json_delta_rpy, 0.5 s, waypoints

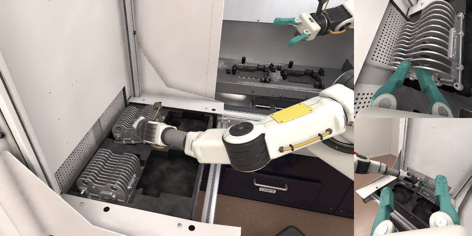R 348 102 1317, 22 97 -9, 89 -16 42, 72. L 588 492 968, 87 -8 -48, -45 -50 -74, 11. Camera -132 776 1564, 68 -43 -59, -53 -85 0

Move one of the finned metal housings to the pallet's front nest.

{"right": {"position": {"x": -0.4, "y": -0.6, "z": 0.1}, "rotation": {"roll": 0.0, "pitch": -0.1, "yaw": 0.0}}, "left": {"position": {"x": -15.2, "y": -14.2, "z": 1.3}, "rotation": {"roll": -0.9, "pitch": 0.6, "yaw": 0.6}, "grip": 0.01}}
